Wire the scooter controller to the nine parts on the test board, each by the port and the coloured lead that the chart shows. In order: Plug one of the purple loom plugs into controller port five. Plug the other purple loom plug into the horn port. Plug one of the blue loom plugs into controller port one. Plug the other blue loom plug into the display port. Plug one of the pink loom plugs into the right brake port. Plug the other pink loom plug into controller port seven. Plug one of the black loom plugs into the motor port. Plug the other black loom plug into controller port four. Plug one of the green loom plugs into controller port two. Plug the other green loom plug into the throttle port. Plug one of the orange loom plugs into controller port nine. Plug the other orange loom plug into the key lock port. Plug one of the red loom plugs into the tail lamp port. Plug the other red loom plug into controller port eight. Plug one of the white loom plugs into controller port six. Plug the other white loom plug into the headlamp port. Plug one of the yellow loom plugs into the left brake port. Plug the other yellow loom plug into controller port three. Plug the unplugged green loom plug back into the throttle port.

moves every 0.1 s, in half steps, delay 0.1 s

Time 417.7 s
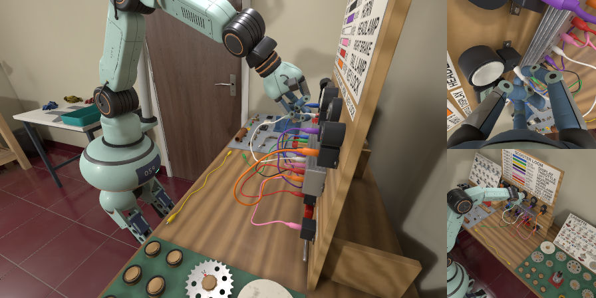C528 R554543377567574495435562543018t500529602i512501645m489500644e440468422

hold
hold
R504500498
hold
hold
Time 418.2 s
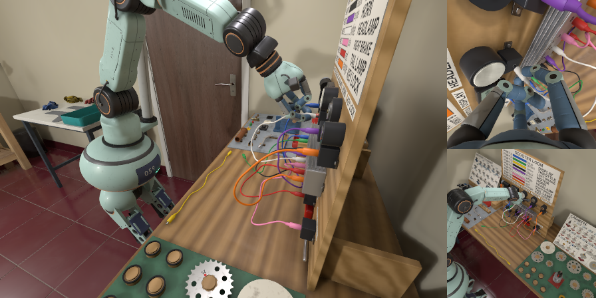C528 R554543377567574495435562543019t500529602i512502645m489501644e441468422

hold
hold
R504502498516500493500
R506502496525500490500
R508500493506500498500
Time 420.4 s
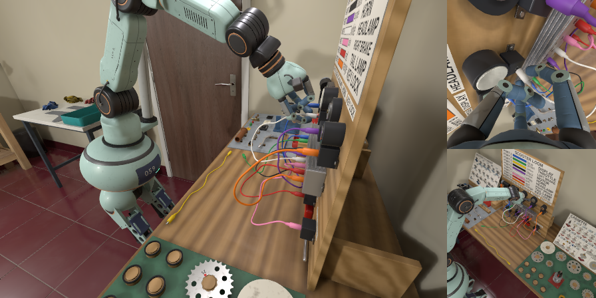C528 R555543376567574495435562543029t500529602i518508644m483506644e442469421

Rt500500498i497501502m502502502
Ri496500502m504500503
hold
Rm502500501
hold
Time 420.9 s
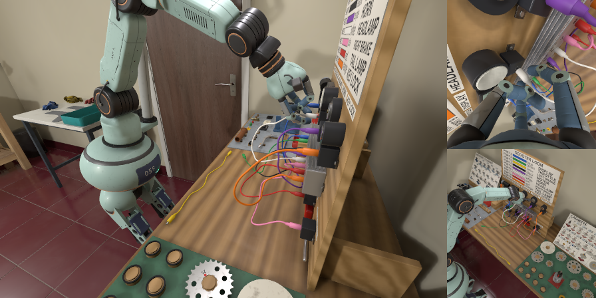C528 R555543376567574495435562543030t500529601i518510646m482509647e442469421

Rt500500501i499500500
Rt500500502
hold
R488498505497506492500
R479496509495512484500
R480496507495510488500
hold
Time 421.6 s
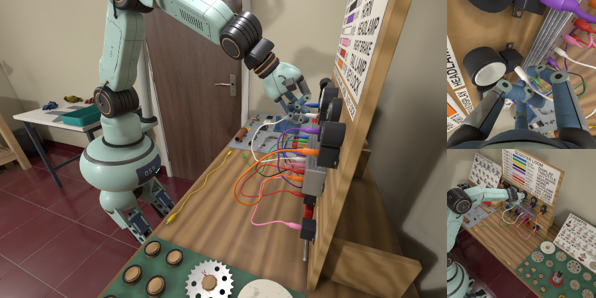C528 R553542377571570491440567545029t500529603i517509646m483510647e438466423

hold
hold
Ri492495501m508495500
Ri482490490m518490490
Ri482490490m518490490
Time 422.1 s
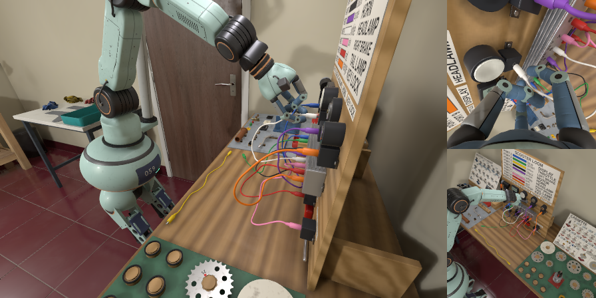C528 R552542377572568489442568545028t500529603i516509647m484509647e437466424

Ri483490488m517490488
Ri483492488m518492488
Ri482493488m518494488
Rt500500499i482495488
Rt500499498
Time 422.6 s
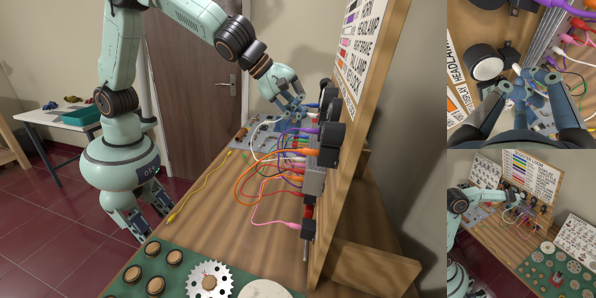C528 R552542378572569489442568545015t500529603i509502643m492501643e437466424

hold
hold
hold
R510500495
R516502493
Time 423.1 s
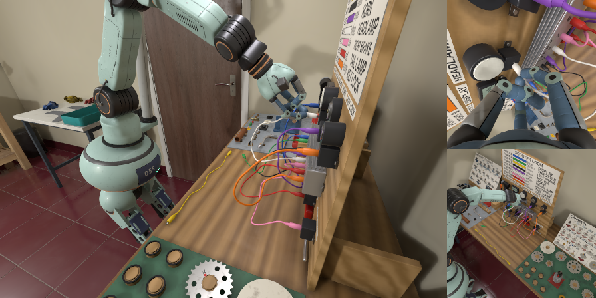C528 R552542378572569489442568545014t500528601i509502643m491501643e437466424

R523502488
R527500486
R529500486t500501502
R527500488t500501500
R527502488t500500499
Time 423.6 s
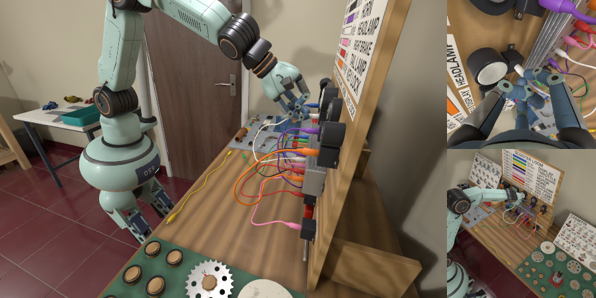C528 R554541377572569490441567545018t500528602i509508644m492507643e439467423

R525500488
R521502489
R517504491t500500501
R504508500
R492512507
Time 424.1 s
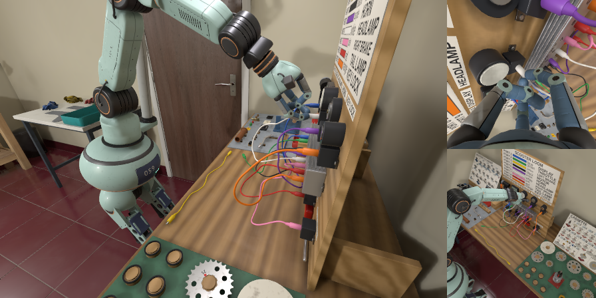C528 R554541376571569490441567545019t500528601i509509644m492508643e439467423

R492510507
Rt500500501i481495488m517495489
hold
Rt500500499i482498489m517498490
Ri501502498m498502499
Ri509505499m491505499
hold
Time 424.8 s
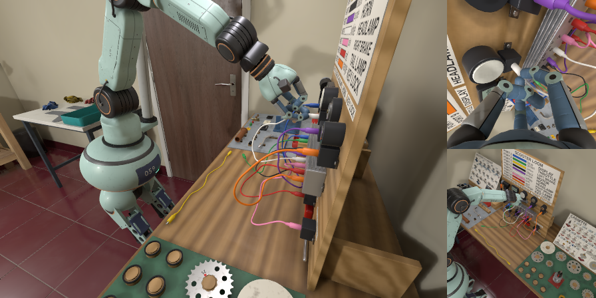C528 R553543377572568489442568545014t500528601i509501642m492501642e438466424

Ri509505499m491505499
Rt500500501i507505503m493505503
Rt500500502i502504505m497504505
Ri498502504m502502504
Ri497501503m502501503
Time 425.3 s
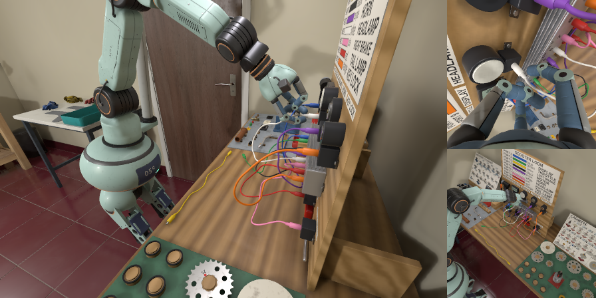C528 R553543377572568489442568545031t500528601i520509644m481508643e438466424

hold
hold
hold
R482486505
R463472513500498500500
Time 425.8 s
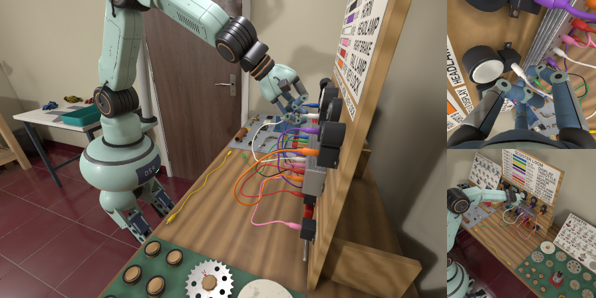C528 R552543377572568489442568545029t500528603i517510647m483509646e438466424

R440466528498492500500
R427472547498486498500
R427494569496472498500
R432516585494458496500
R442534590494448494500
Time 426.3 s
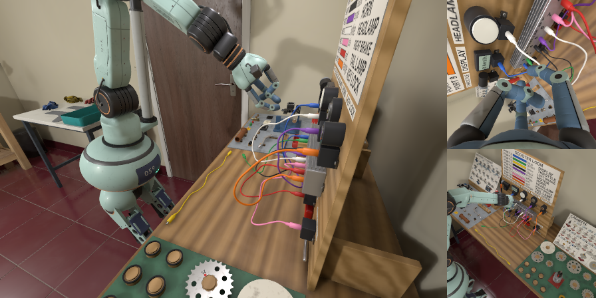C528 R535537391574567499437570533029t500528603i517510647m483509646e423458432

R452546589492442495500
R458558587492440495500
R460566585492440495500
R459574579492438497500
R459582573492438497500
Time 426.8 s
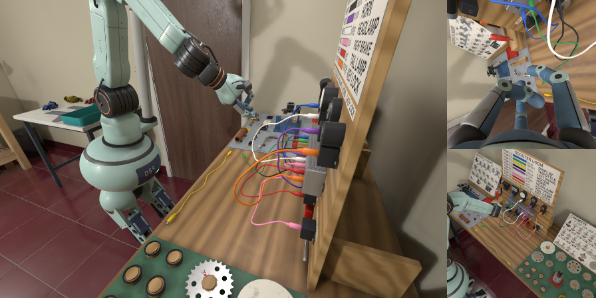C528 R522552415569566531433574491029t500528603i517510647m483509646e420457433

R460586567492438495500
R460590563492438495500
R458594561492438495500
R460594559492440495500
R460598557492444497500
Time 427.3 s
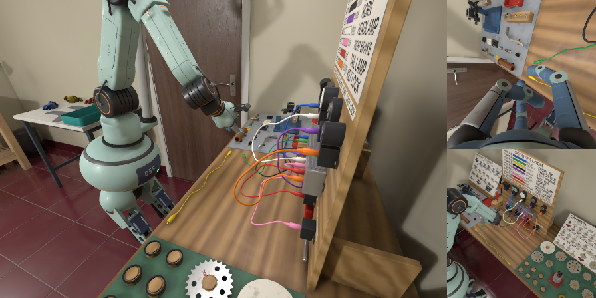C528 R511577434545567559454574450029t500528603i517510647m483509646e435464425

R462600557494450496500
R467596552496466498500
R475586544496480498500
R482572531
R493552519
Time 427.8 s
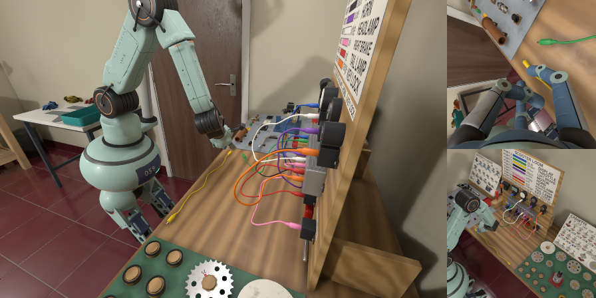C528 R501602448525569568476572435029t500528603i517510647m483509646e453478420

R499528510
hold
hold
hold
R507506516500496500500
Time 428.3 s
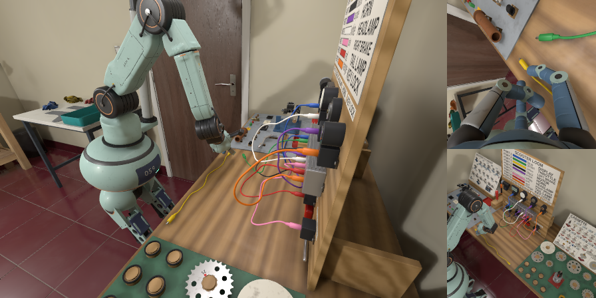C528 R501607450525570567476572435029t500528603i517510647m483509646e458482420

R512514533500494500500
R515524537500492500500
R512528531500494500500
R507526516500496500500
R500522504
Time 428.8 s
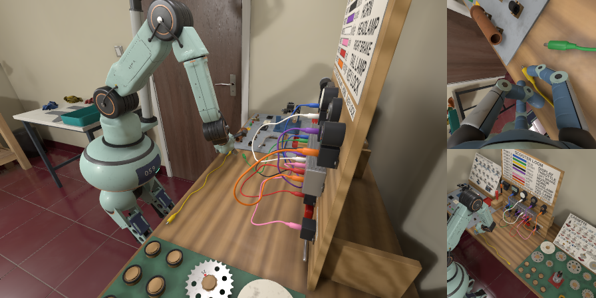C528 R504613458521570569480572433029t500528603i517510647m483509646e463486423

R498520500
R500518500
hold
R500506500i501503501m501503501
Ri501506502m502505502
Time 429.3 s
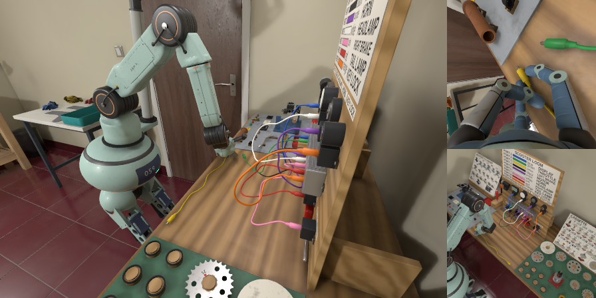C528 R504616458521570569480572433027t500528603i516507646m483507646e466490422

Ri502509503m502508503
Ri489501501m512500501
Ri480494490m520494490
Ri481494489m518494489
Ri486497491m514498491
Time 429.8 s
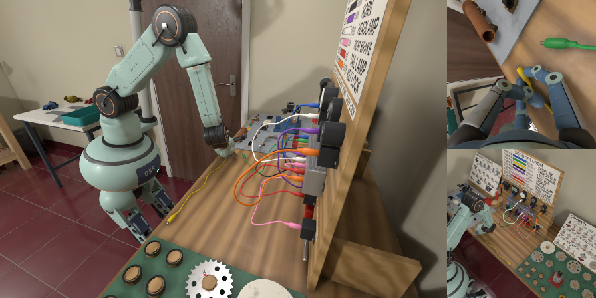C528 R504617458520570569480572433019t500528603i512504646m489504646e466490422

Ri487500493m513500493
Ri487501494
Rt500500499i487501494
hold
hold
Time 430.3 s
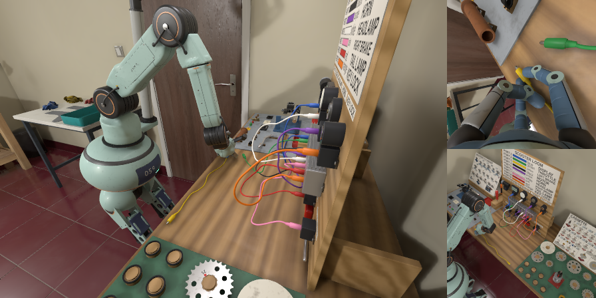C528 R504617458520570569480572433019t500528602i512504644m488504645e466490422

hold
Ri482493488m518492488
hold
Rt500500501
Ri483498491m517496491
Ri483500492m517498491
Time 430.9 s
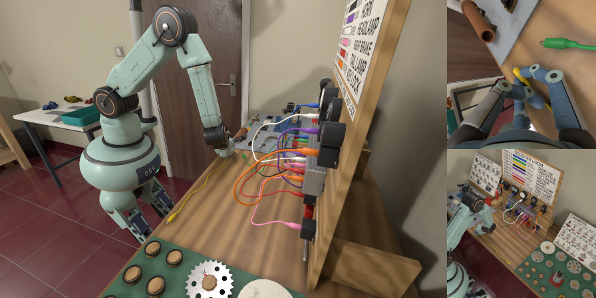C528 R504617458521570569480572433018t500528602i511499642m489500643e466490422

hold
Rt500500498
hold
hold
R500486494
R501472484498502500500
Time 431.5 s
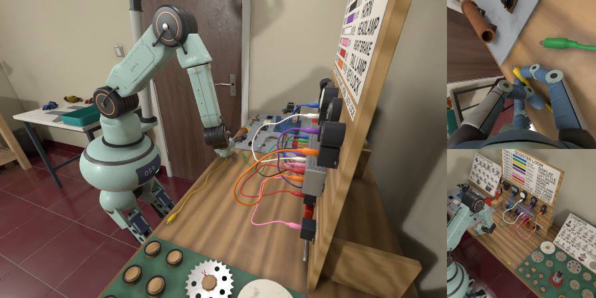C528 R504617458520570569480572433018t500528601i511500642m489501643e466490422

R510458465492512499500
R521452452486522497500
R539454449476534500500
R555460452466544504500
R566460461464552504500
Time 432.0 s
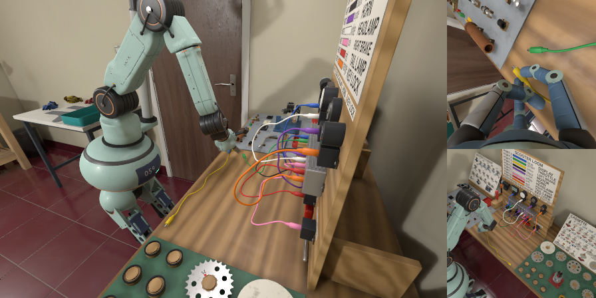C528 R509607448531576557470564430018t500528601i511500642m489501643e456479424

R572462471466558502500
R576470475470562500500
R579482479474562500500
R583494478478562498500
R585502478480566495500
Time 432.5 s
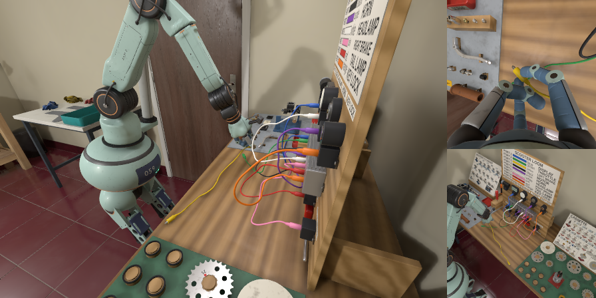C528 R528598437547587511432544441018t500528601i511500642m489501643e450471435

R581506476481566493500
R579504477483566489500
R578500475485564485500
R576496473489560481500
R578492469491550479500
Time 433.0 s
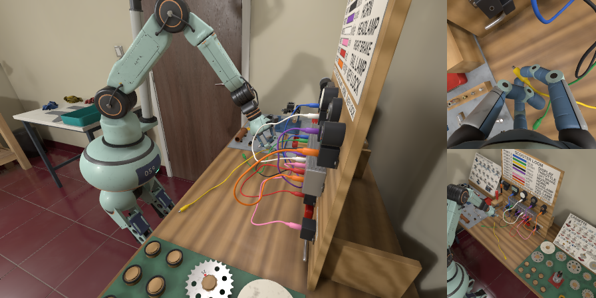C528 R550599429547582468412545484018t500528601i511500642m489501643e463482444

R578490467493538480500
R562494472497520486500
R547498481
R523500490
R508500497498500498500
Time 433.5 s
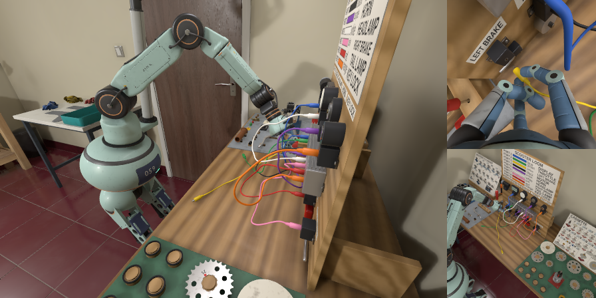C528 R567597421546574451417556507018t500528601i511500642m489501643e472493445

hold
hold
R508504497500502498500
R516506495
R516506495
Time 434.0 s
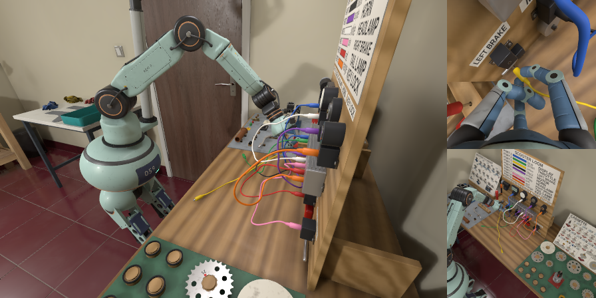C528 R569597420547573450418557507018t500528601i511500642m489501643e473494446

R514504497
R510502497
R508500497
hold
R506500498
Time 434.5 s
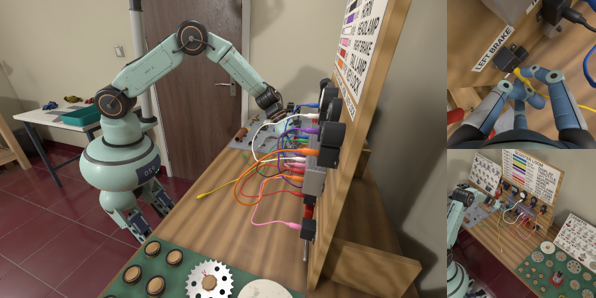C528 R572598419547573450418557507018t500528601i511500642m489501643e475497445

hold
hold
R504500498514500493500
R506498496523500490500
R508498495506500498500
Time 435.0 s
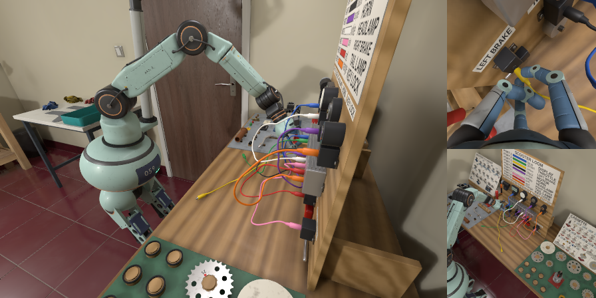C528 R572598419548574453419558509018t500528601i511501643m488502643e474496444

R510500497482500507500
R510504501469500512500
R510504501471500512500
R508500497494500502500
R504498494516500493500
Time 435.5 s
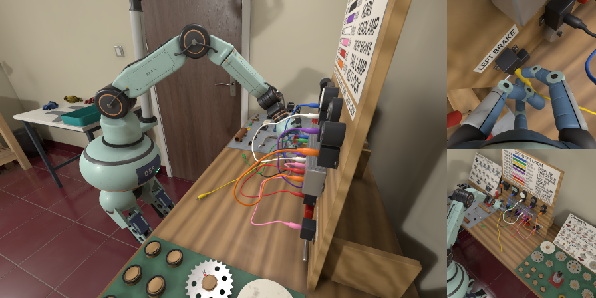C528 R573597419544570444416554503019t500528601i511503643m488503644e477500447

R504500494518500493500
hold
hold
R504500498500500498500
hold
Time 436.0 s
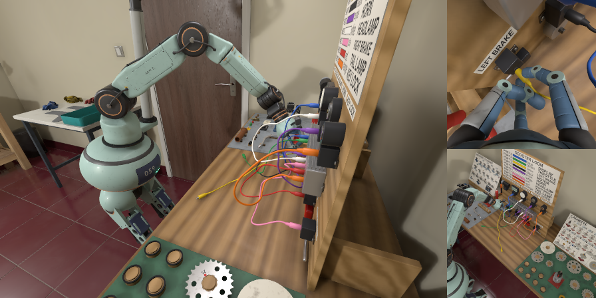C528 R573597419546573450418557507019t500528601i511503643m488504644e476498445

hold
Ri500502498m500501498
Ri508505499m492505499
Ri508505499m492505499
Ri509504498m492505498
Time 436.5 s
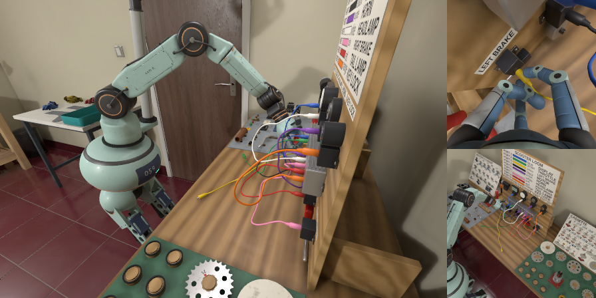C528 R573597418547573450418557507024t500528601i514505642m485506643e475498445

Rt500500501i506504501m495504501
Rt500500502i501502504m500502503
Ri496500503m504500503
Ri495499503m504499503
Ri497500502
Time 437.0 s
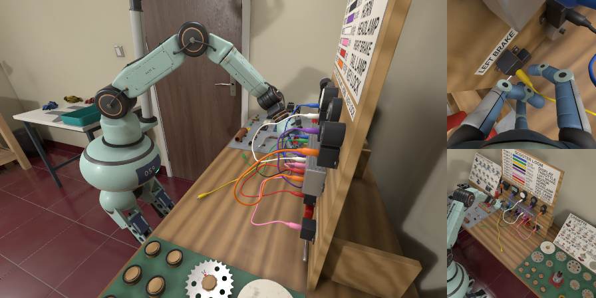C528 R573597418547573450418557507031t500528602i519509644m481510645e476498445

hold
Rm501500501
hold
R498500500i499500500
R486498507495500490500
R475498514493498480500
R479498513495498484500
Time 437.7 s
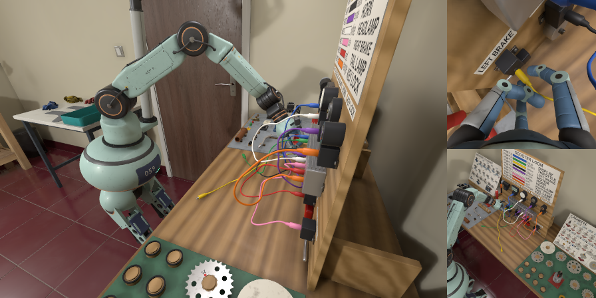C528 R572597419549571449420560507029t500528603i517510646m483509647e475497446

hold
hold
hold
hold
hold
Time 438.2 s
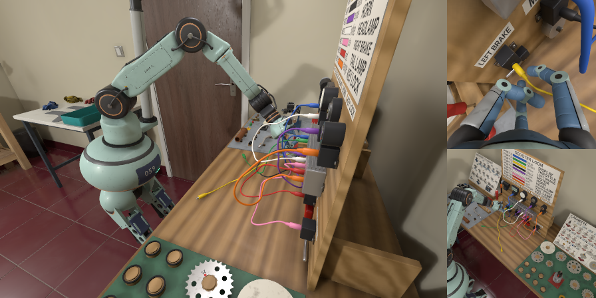C528 R570597420554566448425565504029t500528603i516510646m483509647e474495447

Ri486492494m515492494
Ri482490490m518490490
Ri483490489m518490489
Ri484491488m517491488
Ri483492488m518493488
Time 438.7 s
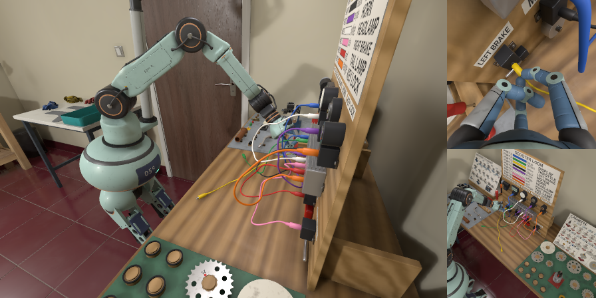C528 R570597420554566448424565504014t500528603i509503642m492502642e474495447

Ri483494488
Rt500500499m517496488
Rt500500498m517496489
hold
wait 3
R510500495
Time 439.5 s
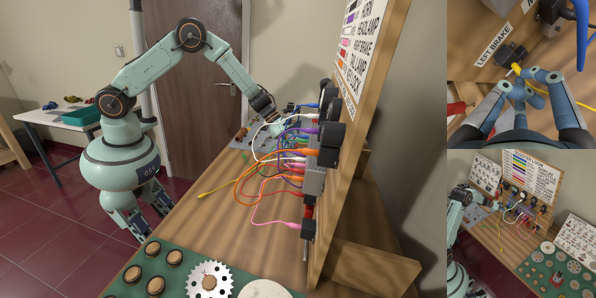C528 R569597421554566448424565505014t500528601i509501642m492501642e474495447

R515500491
R521498489
R527496488
R527498490
R529500488
